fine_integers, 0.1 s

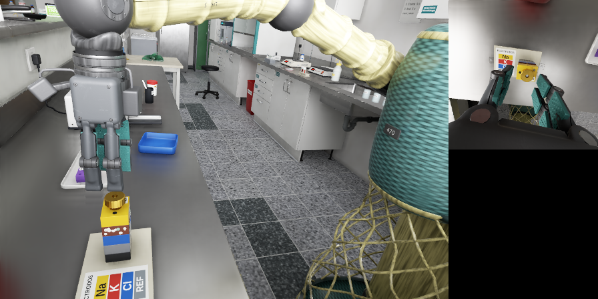R 885 267 189, 0 0 -100, -2 -100 0, 48. Camera 775 656 413, -15 -90 -42, -99 12 10
88546,26663,18915,-31413,285,-25,4825

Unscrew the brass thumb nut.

88475,26001,16286,-31404,291,-48,4855
